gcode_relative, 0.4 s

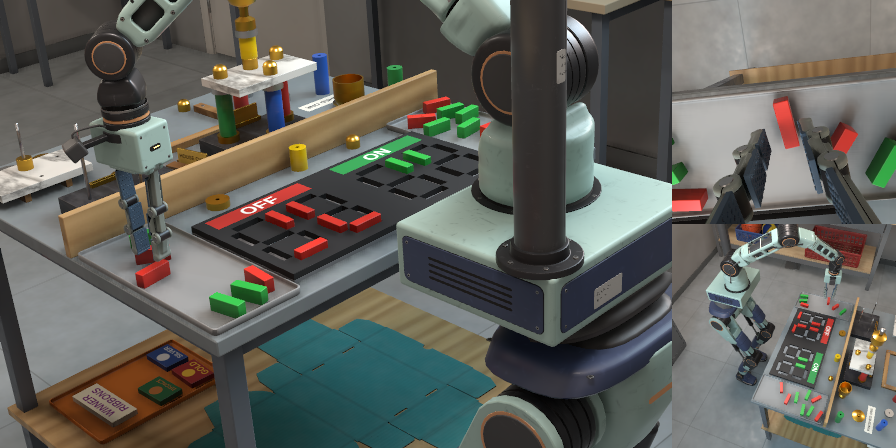R 536 224 67, 0 -1 -100, 99 15 0, 30. Base. Camera -713 952 750, 68 -59 -43, -68 -73 -8

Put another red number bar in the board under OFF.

G91 G1 X2.1 Y2.3 Z-3.8
